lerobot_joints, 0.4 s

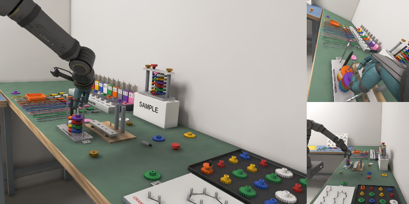R joints 1 15 3 112 56 44 -76, 470 136 101, -15 22 -96, 72 69 5, 14, tips 15 20 91, 14 56 92, 6 37 57. Torso joints 522. Base. Camera 122 -702 333, 61 76 -22, 79 -61 7
{"j1.pos": 0.9, "j2.pos": 15.4, "j3.pos": 3.0, "j4.pos": 112.2, "j5.pos": 56.0, "j6.pos": 43.6, "j7.pos": -76.1, "grip.pos": 17, "thumb_x.pos": 14.9, "thumb_y.pos": 20.2, "thumb_z.pos": 90.7, "index_x.pos": 14.4, "index_y.pos": 55.7, "index_z.pos": 91.9, "middle_x.pos": 5.7, "middle_y.pos": 37.1, "middle_z.pos": 57.1, "t1.pos": 521.6, "forward.pos": 0.0, "left.pos": 0.0, "turn_left.pos": 0.0}

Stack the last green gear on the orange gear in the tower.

{"j1.pos": 5.2, "j2.pos": 10.1, "j3.pos": -1.7, "j4.pos": 110.7, "j5.pos": 52.1, "j6.pos": 49.0, "j7.pos": -70.3, "grip.pos": 19, "thumb_x.pos": 14.9, "thumb_y.pos": 19.8, "thumb_z.pos": 90.7, "index_x.pos": 13.9, "index_y.pos": 57.6, "index_z.pos": 91.4, "middle_x.pos": 5.7, "middle_y.pos": 36.6, "middle_z.pos": 61.2, "t1.pos": 521.5, "forward.pos": 0.0, "left.pos": -0.2, "turn_left.pos": 0.0}
